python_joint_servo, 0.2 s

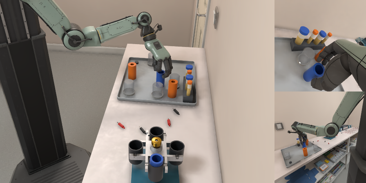R joints -78 24 77 -35 -89 71, 315 557 93, 0 0 -100, 100 7 0, 55, tips 19 19 149, 31 93 150, 8 93 150, -13 49 80. Torso joints 817. Base. Camera 1317 -233 883, -68 44 -58, 54 84 0
arm.servo_j([-1.359, 0.417, 1.344, -0.619, -1.559, 1.235])
arm.gripper.move(0.055)
arm.move_thumb(0.019, 0.019, 0.149)
arm.move_index(0.031, 0.093, 0.150)
arm.move_middle(0.008, 0.093, 0.150)
arm.move_ring(-0.013, 0.049, 0.080)
torso.move(0.817)
base.move(0.000, 0.000, 0.000)

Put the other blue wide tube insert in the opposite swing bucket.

arm.gripper.move(0.042)
arm.move_thumb(0.019, 0.027, 0.149)
arm.move_index(0.031, 0.087, 0.150)
arm.move_middle(0.008, 0.087, 0.150)
